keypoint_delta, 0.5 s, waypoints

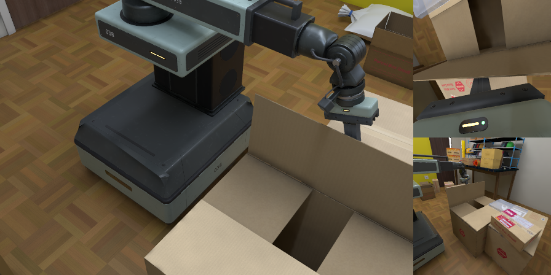R 362 723 689, 25 94 -21, -75 33 58, 0. Camera 1285, 0 70 71, 100 0 0

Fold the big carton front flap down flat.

R416507394491500487490500487
